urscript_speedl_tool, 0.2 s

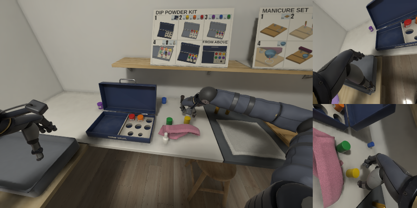R 194 413 517, 27 94 21, -60 -1 80, 53, tips 14 13 124, 24 80 126, 6 81 126, -10 40 66, -22 39 59. L -365 305 233, 0 100 0, 40 0 -91, 96, tips 15 12 123, 21 -106 124, 4 -106 125, -13 -107 122, -28 -104 102. Base. Head -24 34. Camera 499, 0 56 83, 100 0 0

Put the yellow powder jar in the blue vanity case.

speedl(in_tool([0.025, 0.005, 0.070, 0.00, 0.00, 0.00]), a=5) # right
rq_move(122) # right
set_thumb([0.005, 0.009, 0.000]) # right
set_index([0.000, -0.006, 0.000]) # right
set_middle([0.000, 0.000, 0.000]) # right
set_ring([0.000, 0.000, 0.000]) # right
set_little([0.000, 0.000, 0.000]) # right
speedl(in_tool([0.000, 0.000, 0.000, 0.00, 0.00, 0.00]), a=5) # left
rq_move(0) # left
set_thumb([0.000, 0.000, 0.000]) # left
set_index([0.000, 0.000, 0.000]) # left
set_middle([0.000, 0.000, 0.000]) # left
set_ring([0.000, 0.000, 0.000]) # left
set_little([0.000, 0.000, 0.000]) # left
set_base([0.000, 0.000, 0.00])
set_head([0.00, 0.00])
